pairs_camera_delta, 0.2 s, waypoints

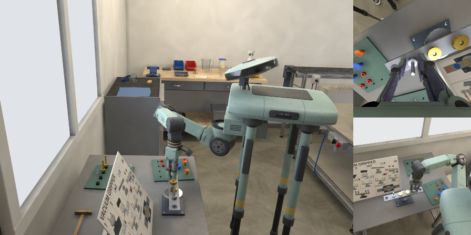R -15 260 1386, -4 93 36, -39 32 -86, 28. Base. Camera 860, 4 -93 -36

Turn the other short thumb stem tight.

position x=+0 y=+0 z=+0 rotation rx=+0.8 ry=-18.8 rz=-7.3 grip=-28 | base forward=+0 left=+0 turn_left=+0.0
